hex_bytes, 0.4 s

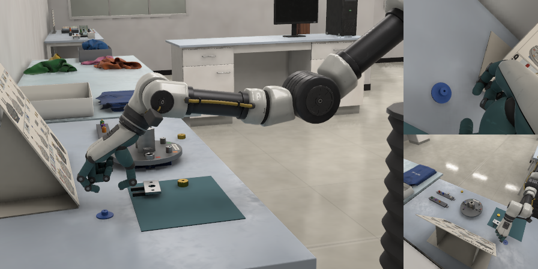R -195 372 997, 0 100 3, -97 1 -24, 22, tips 16 21 107, 17 72 108, 7 44 74, -10 40 66, -21 39 60. Base. Camera 407, -1 25 97, 100 2 0

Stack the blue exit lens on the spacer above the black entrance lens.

9348748557FB836807C5F800800800800800800800800800800800800800800800800800800
